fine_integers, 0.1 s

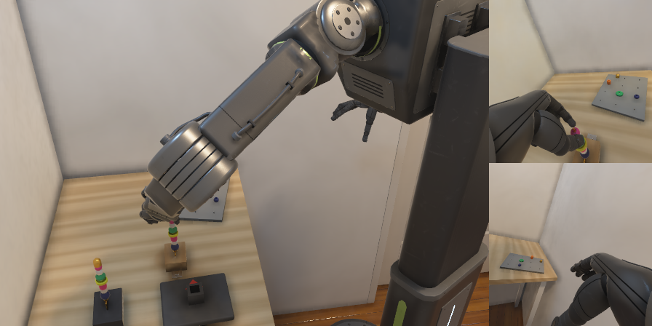R 279 -142 206, 19 47 -86, 91 25 34, 81, tips 13 -10 103, 18 89 104, 3 90 105, -11 90 102, -24 88 86. L 337 380 137, 8 -40 -91, -98 -19 0, 7, tips 14 -25 105, 13 -53 105, 6 -37 56, -8 -36 50, -18 -34 45. Base. Camera -451 785 882, 65 -51 -57, -62 -78 -1
27928,-14174,20607,-16784,-23877,-7830,8060,1261,-1038,10329,1774,8902,10426,333,8964,10527,-1053,8992,10217,-2360,8787,8574,33692,38038,13684,21926,-18051,4660,659,1351,-2540,10468,1305,-5256,10502,579,-3663,5613,-813,-3556,4953,-1818,-3404,4520,0,0,0

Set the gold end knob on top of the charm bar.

27916,-14167,20610,-16783,-23859,-7814,8060,1252,-1034,10329,1776,8898,10428,330,8961,10528,-1056,8989,10218,-2362,8785,8576,33453,39351,14529,21927,-18049,4646,1725,1299,-1784,10468,1304,-6014,10486,579,-3613,5863,-813,-3556,5153,-1818,-3354,4720,-18,-1,-1
